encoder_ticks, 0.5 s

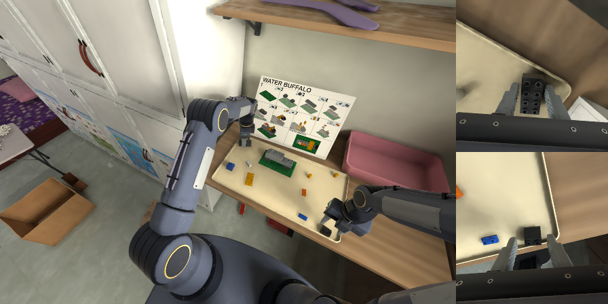R joints -5 19 -11 127 -29 35 37, 345 -242 888, 0 1 -100, -31 -95 -1, 47. L joints -9 64 -13 55 -9 63 114, 638 176 854, 0 0 -100, 96 29 0, 41. Torso joints 511. Base. Camera 44 27 1519, 58 23 -78, 37 -93 0
1988,2264,1921,3496,1723,2450,2465,47,1950,2772,1901,2672,1940,2769,3346,41,511,0,0,2048

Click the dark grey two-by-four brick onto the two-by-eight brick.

1988,2264,1921,3496,1723,2450,2466,47,1951,2772,1902,2673,1941,2768,3346,35,511,0,0,2048
